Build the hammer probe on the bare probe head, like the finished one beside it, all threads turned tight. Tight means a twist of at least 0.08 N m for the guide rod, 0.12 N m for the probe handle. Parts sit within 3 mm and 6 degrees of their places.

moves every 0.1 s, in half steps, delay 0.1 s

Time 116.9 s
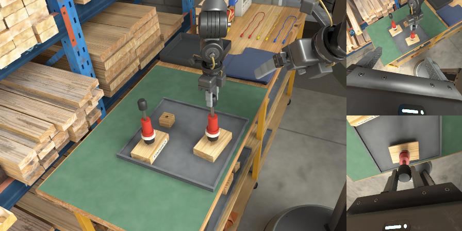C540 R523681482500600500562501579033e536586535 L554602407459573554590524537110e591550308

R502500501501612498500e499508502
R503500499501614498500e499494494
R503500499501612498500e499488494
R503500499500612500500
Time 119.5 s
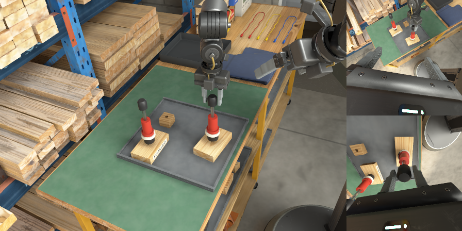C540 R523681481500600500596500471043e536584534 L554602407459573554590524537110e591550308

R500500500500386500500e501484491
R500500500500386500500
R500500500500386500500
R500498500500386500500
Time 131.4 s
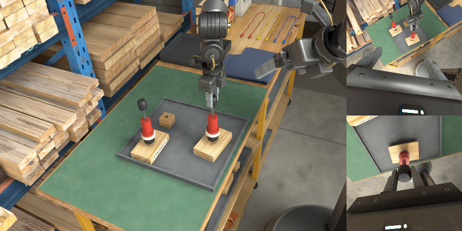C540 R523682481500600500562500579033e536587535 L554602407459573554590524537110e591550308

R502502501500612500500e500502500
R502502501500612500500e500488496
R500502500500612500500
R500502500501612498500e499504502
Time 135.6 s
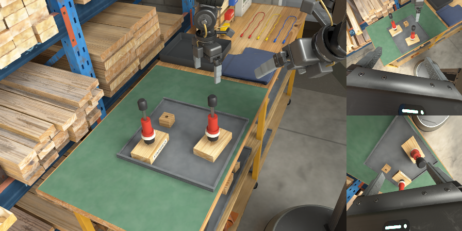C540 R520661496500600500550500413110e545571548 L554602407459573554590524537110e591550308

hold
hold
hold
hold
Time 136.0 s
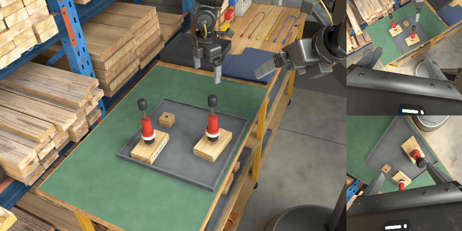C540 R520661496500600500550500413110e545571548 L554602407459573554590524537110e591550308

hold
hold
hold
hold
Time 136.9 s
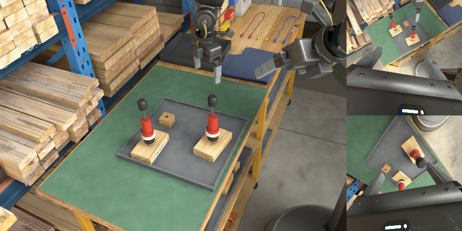C540 R520661496500600500550500413110e545571548 L554602407459573554590524537110e591550308

done
